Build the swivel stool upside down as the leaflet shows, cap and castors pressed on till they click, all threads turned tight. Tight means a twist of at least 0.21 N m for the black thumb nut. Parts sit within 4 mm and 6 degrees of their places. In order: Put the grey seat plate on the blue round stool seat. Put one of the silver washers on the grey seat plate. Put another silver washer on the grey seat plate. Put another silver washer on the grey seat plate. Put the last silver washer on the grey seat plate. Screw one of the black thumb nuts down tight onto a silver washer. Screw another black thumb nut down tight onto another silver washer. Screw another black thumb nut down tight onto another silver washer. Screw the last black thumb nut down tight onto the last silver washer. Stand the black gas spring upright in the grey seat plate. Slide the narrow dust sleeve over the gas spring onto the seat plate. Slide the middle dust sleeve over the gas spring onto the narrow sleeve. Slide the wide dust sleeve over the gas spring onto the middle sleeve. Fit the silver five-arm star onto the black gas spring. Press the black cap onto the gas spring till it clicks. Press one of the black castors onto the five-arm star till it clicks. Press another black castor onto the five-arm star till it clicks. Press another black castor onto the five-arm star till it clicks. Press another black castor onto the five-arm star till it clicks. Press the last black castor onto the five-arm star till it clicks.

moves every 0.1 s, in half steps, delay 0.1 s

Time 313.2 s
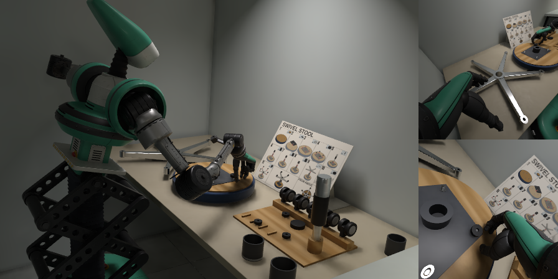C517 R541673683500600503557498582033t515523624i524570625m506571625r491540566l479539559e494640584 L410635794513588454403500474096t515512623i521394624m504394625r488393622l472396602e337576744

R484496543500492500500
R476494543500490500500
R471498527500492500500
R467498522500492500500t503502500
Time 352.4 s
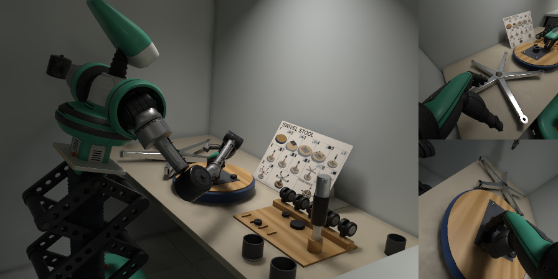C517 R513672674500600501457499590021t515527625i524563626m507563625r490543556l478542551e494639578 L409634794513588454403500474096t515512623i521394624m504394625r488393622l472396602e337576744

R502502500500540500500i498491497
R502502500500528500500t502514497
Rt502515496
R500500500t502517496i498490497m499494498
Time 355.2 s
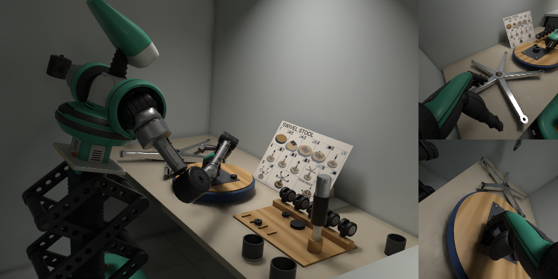C517 R509672672500600501454499589033t516523624i523571625m506571625r490540566l478539560e493638575 L409635794513588454403500474096t515512623i521394624m504394625r488393622l472396602e337576744

R547500518500492500500t499499500m500496499
R545500524500492500500m500494499
R521500527500492500500i499495499
R483500529500490500500m500499500
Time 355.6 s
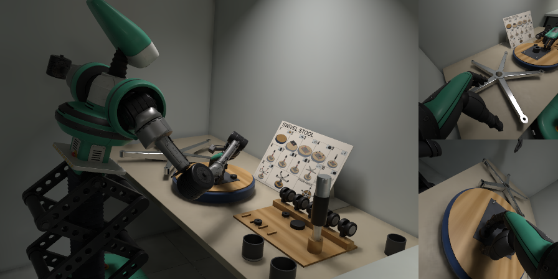C517 R517673674499600501448499586035t515523624i524576626m506571625r490540566l478539560e496637580 L409635795513588454403500474096t515512623i521394624m504394625r488393622l472396602e337576744

R461500518500490500500m500501500
R462498498500492498500
R467500482500492500500i500501500
R467500478500490500500
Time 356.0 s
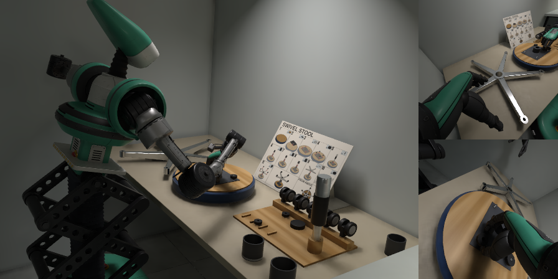C517 R512673677500600501443500582035t511520624i523570625m507571625r490540566l478539560e496638583 L410635795513588454403500474096t515512623i521394624m504394625r488393622l472396602e337576744

R482500471500490500500t505505500
R510498463500492500500t505506500
R531500478500492502500t502503500
R538500508500490502500t499500500
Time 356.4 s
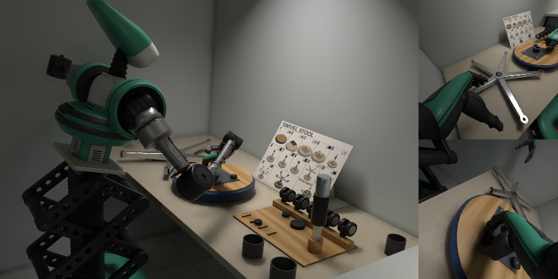C517 R510673671500600501437500578033t516523624i523571625m507571625r490540566l478539560e495637578 L409635794513588454403500474096t515512623i521394624m504394625r488393622l472396602e337576744

R541500528498492500500m499496499
R542502534498492498500m499493499
R516502529500492498500i499496500
R477500525500492500500i499493500m500499500
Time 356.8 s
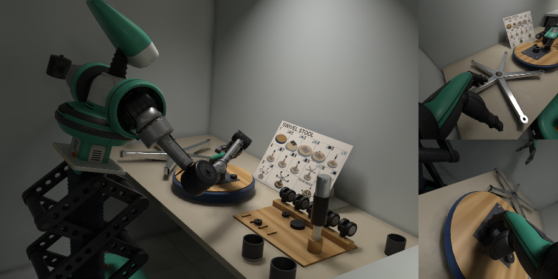C517 R517673675499600500432499573035t515523624i524576625m506571625r490540566l478539560e499636586 L409635795513588454403500474096t515512623i521394624m504394625r488393622l472396602e337576744

R456498508500492500500i500497500m500501500
R461498490500490500500
R471500477500490500500i500501500
R473502471500490500500t505503500
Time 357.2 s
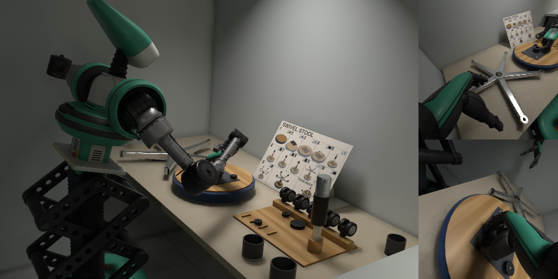C517 R512673677500600500427500569035t511520625i524570625m506570625r490540566l478539560e499637587 L410635794513588454403500474096t515512623i521394624m504394625r488393622l472396602e337576744

R490500468500492500500t506506500
R518498467500492500500t505507499
R535498486500492500500t501502499
R537500514500490502500t499499500
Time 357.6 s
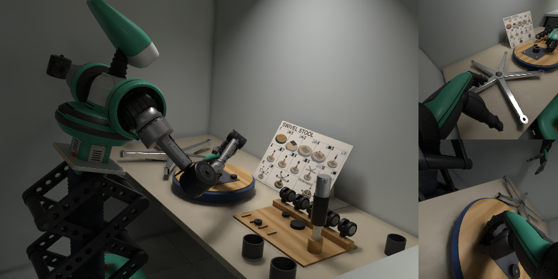C517 R510673670500600500423500564032t516524624i523571625m506571625r490540566l478539560e498636582 L409634794513588454403500474096t515512623i521394624m504394625r488393622l472396602e337576744

R530500537500492500500
R520502547500492500500m499493499
R512500535500494498500
R505498516i500496500m500499500
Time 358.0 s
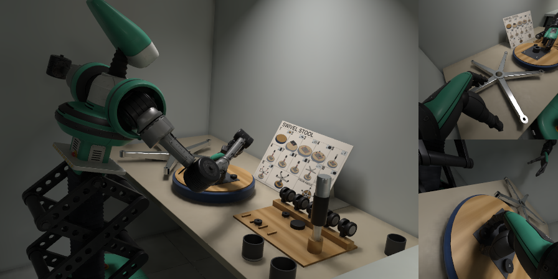C517 R516673676499600500419499558035t515523624i524573626m506571625r490540566l478539560e501635591 L409635794513588454403500474096t515512623i521394624m504394625r488393622l472396602e337576744

Ri500499500m500501500
hold
hold
R500500502
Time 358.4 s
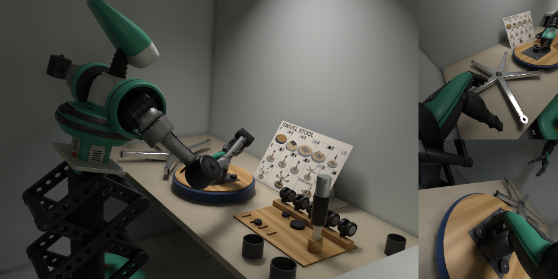C517 R516673678500600500418500557033t515522624i524570626m506571625r490540566l478539560e502635593 L410634794513588454403500474096t515512623i521394624m504394625r488393622l472396602e337576744

hold
hold
hold
R482498501500496500500
R464496502500492500500
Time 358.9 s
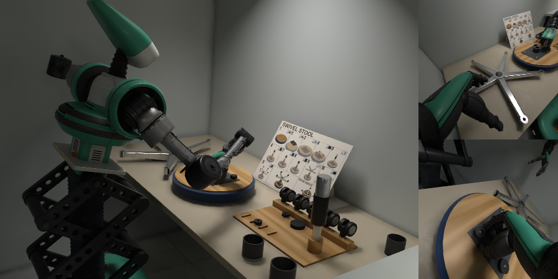C517 R516673678500600500418500557033t515522624i524570625m506571625r490540566l478539560e502635594 L410635794513588454403500474096t515512623i521394624m504394625r488393622l472396602e337576744

R463498490500492500500
R473500477500492500500
R478500467500490502500t503503500
R482500465498490502500t506506500
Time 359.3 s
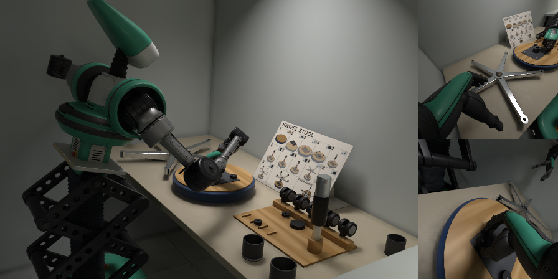C517 R511672676501600501415500553038t510518625i524570625m506571625r490540566l478539560e500636591 L410635795513588454403500474096t515512623i521394624m504394625r488393622l472396602e337576744

R504500468500492502500t507509499
R529500476500492500500t505509499
R536500502500490500500t501502500
R529500529500490500500t499499500
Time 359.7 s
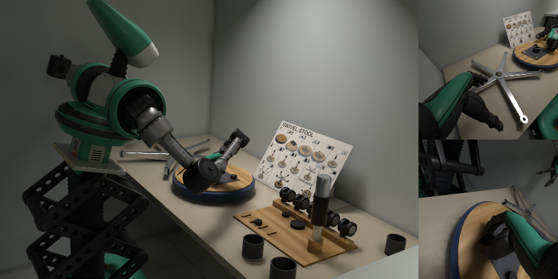C517 R511672670500600501412500547031t517525624i524570625m506571625r490540566l478539560e500635587 L409634794513588454403500474096t515512623i521394624m504394625r488393622l472396602e337576744

R526500543500492500500t498498500m500496499
R518500543500492500500m500496499
R489500529500492498500t499499500
R460500506500492498500i499496499
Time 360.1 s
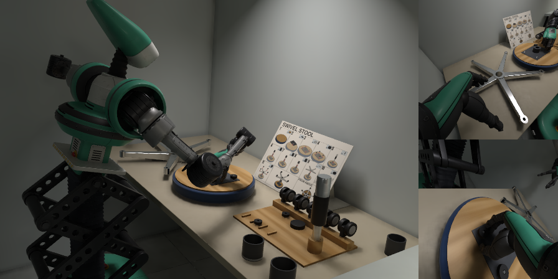C517 R516673677499600500409499541034t515524624i524574626m506571625r490540566l478539560e503633597 L409635794513588454403500474096t515512623i521394624m504394625r488393622l472396602e337576744

R459500484500490500500
R475498471500490500500i501500500
R484500467500492500500i500501500
R488500465500492500500t506505500
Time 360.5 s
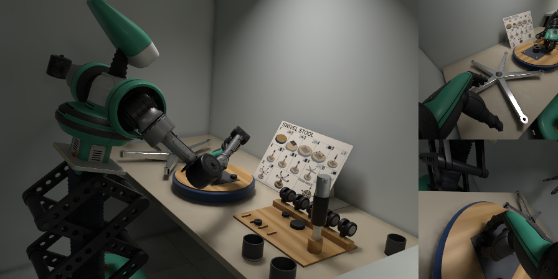C517 R510673676500600500406500534037t510518624i524570625m506570625r490540566l478539560e502635595 L410635794513588454403500474096t515512623i521394624m504394625r488393622l472396602e337576744

R510500469500490502500t507508500
R533498482498490502500t505509499
R536500508498492500500t501503500
R524500533500492500500t499499500
